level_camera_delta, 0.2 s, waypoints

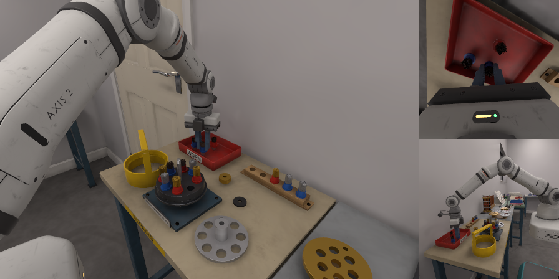R -27 404 706, 0 100 0, 95 0 -33, 19. Base. Camera 1243, -1 47 88, 100 1 0

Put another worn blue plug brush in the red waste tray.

R500499500500500500512 B500500500
